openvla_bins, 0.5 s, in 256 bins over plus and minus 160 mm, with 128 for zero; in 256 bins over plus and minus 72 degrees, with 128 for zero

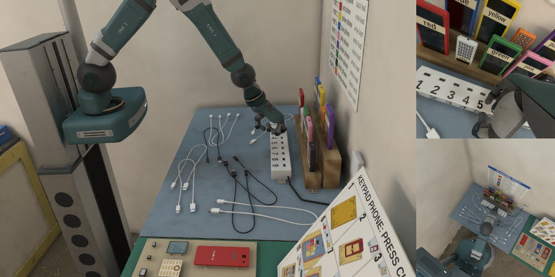R 204 -18 1139, -5 71 71, 90 34 -27, 10, tips 18 29 106, 17 65 108, 6 44 74. Base. Camera 606, -11 -88 -46

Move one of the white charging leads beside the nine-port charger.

166 84 221 110 90 93 28 128 128 128 128 128 128 128 128 128 128 128 128
